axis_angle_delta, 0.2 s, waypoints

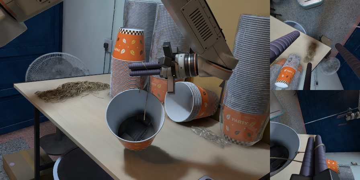R 366 -554 295, 15 96 -24, -43 29 86, 8. L 568 -38 438, 0 0 -100, 0 100 0, 116. Camera -442 -654 502, 94 10 -31, 14 -98 10

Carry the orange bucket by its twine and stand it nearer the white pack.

right position: -0.5 0.0 -1.0; gripper: 0.0
left position: 0.0 0.0 0.0; rotation: -0.68 -0.73 0.01 0.1
